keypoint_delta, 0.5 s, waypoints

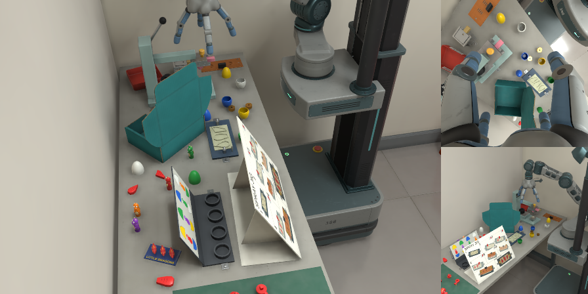R -83 733 1357, 0 100 0, 19 0 -98, 160, tips 0 -93 158, 93 0 158, 0 93 158, -93 0 158. Base. Camera 1026, -3 67 74, 100 4 0

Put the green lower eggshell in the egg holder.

R527511477480501473519501526t500516500i485500500m500485500r515500500
